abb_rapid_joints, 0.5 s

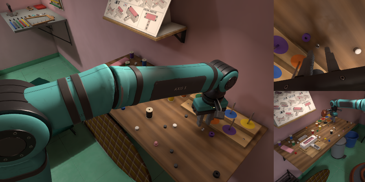R joints 14 7 97 1 76 -72, 708 -161 47, 0 1 -100, -85 53 1, 27. Camera 214 -334 588, 51 59 -63, 74 -67 -3
MoveAbsJ [14.1,7.4,96.8,0.6,75.8,-72.4], vmax, fine, tool0;
g_MoveTo 26.7;

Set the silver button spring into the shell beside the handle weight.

MoveAbsJ [14.4,7.7,96.8,0.3,75.4,-72.0], vmax, fine, tool0;
